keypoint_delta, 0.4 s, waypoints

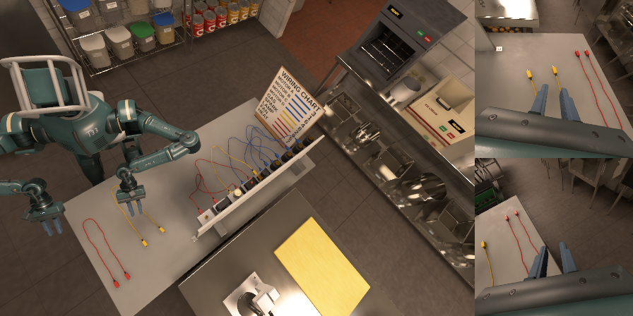R -560 1127 106, 21 68 -70, -96 0 -29, 24. L -254 1130 195, 21 68 -70, -96 0 -29, 24. Base. Camera 1267, 17 90 40, 98 -19 0

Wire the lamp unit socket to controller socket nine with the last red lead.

R531509348528501521534500505 L463531365539500505532500523 B500501501
